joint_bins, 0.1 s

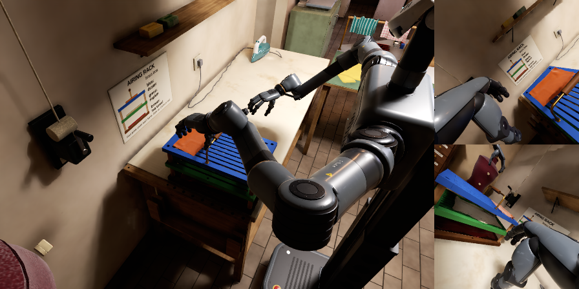R joints 19 85 -67 90 18 36 42, 506 -359 1033, 29 33 -90, 59 68 44, 79, tips 17 -1 123, 28 94 125, 6 95 124, -17 95 121. L joints 80 92 -88 135 42 -44 72, 564 181 1273, 20 -5 -98, -95 24 -21, 70, tips 17 -4 124, 27 -90 125, 6 -90 125, -16 -90 121. Torso joints 882. Base. Camera 212 762 1885, 31 -65 -69, -90 -43 0

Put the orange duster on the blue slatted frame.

done
